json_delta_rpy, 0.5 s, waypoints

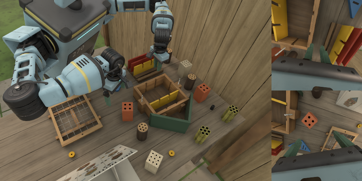R 437 -182 1000, 0 0 -100, 0 -100 0, 110. L 508 139 944, 1 0 -100, -87 50 -1, 23. Base. Camera 749 -591 1651, -29 56 -77, 88 48 2

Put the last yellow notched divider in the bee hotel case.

{"right": {"position": {"x": 0.0, "y": -0.1, "z": 0.2}}, "left": {"position": {"x": -80.0, "y": 84.7, "z": -0.7}, "rotation": {"roll": -0.4, "pitch": 0.3, "yaw": 0.5}, "grip": 0.24}, "base": {"forward": 0.1, "left": 0.0, "turn_left": 0.0}}
